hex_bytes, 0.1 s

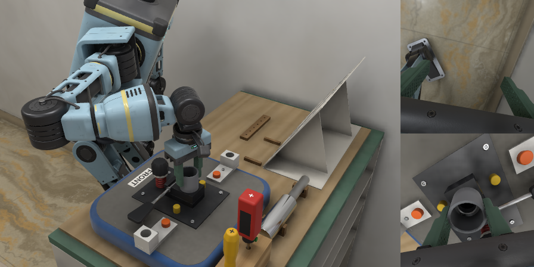R -30 664 833, 0 100 1, -77 1 -64, 48. L -272 1308 1636, -4 100 9, 56 -6 83, 110. Base. Camera 1648, 0 54 84, 100 0 0

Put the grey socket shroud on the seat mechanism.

8008008008008008007A2800800800800800800000800800800
